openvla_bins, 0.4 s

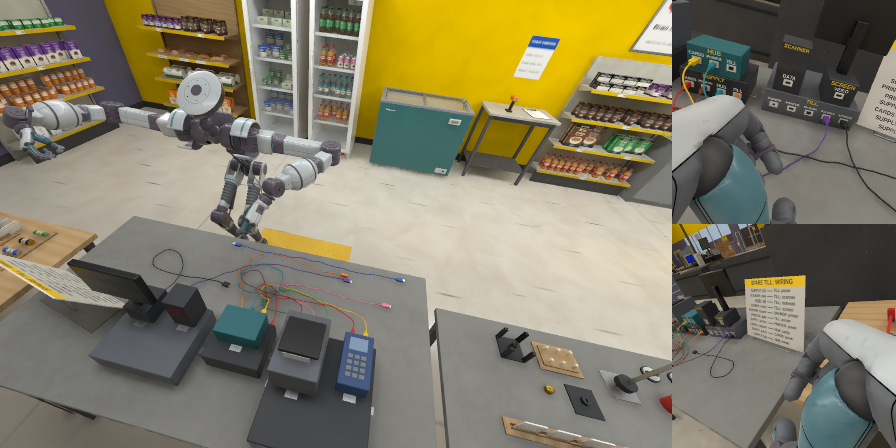R -1342 -330 1249, 70 48 52, 8 68 -73, 10, tips 24 36 133, 26 80 135, 9 54 92. L -456 20 1204, -75 56 36, -16 -68 72, 16, tips 24 -33 133, 26 -83 135, 9 -54 93. Base. Camera 1013, 9 -74 -67

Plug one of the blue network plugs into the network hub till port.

128 128 128 128 128 128 22 128 128 128 128 128 128 128 128 128 146 141 165 124 154 157 33 128 128 128 128 128 128 128 128 128 128 128 128
